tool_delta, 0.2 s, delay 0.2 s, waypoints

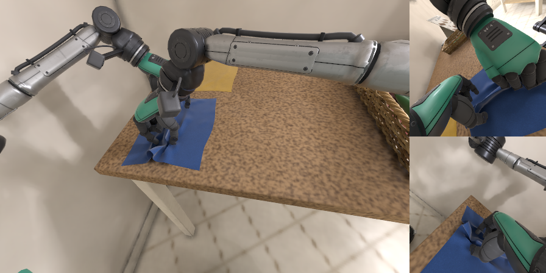R -138 281 256, -3 100 0, -99 -3 13, 15, tips 15 25 124, 15 68 126, 7 44 74, -10 40 66, -21 40 59. L -119 270 378, 0 100 1, -99 0 15, 30, tips 15 -16 125, 15 -78 125, 6 -44 74, -10 -41 65, -21 -39 59. Base. Head 22 28. Camera 1096, -10 74 67, 99 14 0

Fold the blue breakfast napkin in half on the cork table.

R499499502500500500507t500493501i500500500m500500500r500500500l501499501 L500491501500500501501t499500500i500500500m500500501r500501501l501501499 B500501500
